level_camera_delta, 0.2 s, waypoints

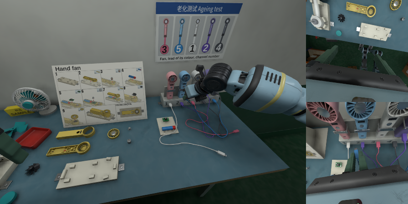R 169 331 462, -21 80 57, 94 0 35, 11. L -321 219 103, 0 100 0, 99 0 10, 110. Base. Camera 454, 0 61 79, 100 0 0

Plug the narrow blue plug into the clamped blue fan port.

R509517523500518500489 L500500500 B500500500
